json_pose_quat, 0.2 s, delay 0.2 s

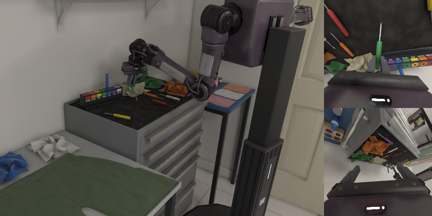R 404 -190 1158, 35 66 -67, -88 47 0, 110. L 492 308 1067, 31 -7 -95, 22 98 0, 13. Base. Camera -652 1168 1545, 67 -64 -39, -67 -74 7
{"right": {"position": [0.404, -0.190, 1.158], "rotation": [0.350, -0.468, 0.784, 0.210], "gripper": 0.110}, "left": {"position": [0.492, 0.308, 1.067], "rotation": [0.158, 0.107, 0.981, -0.016], "gripper": 0.013}, "base": [0.000, 0.000, 0.000]}

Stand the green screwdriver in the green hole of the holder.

{"left": {"position": [0.508, 0.329, 1.081], "rotation": [0.201, -0.039, 0.979, 0.009], "gripper": 0.000}}
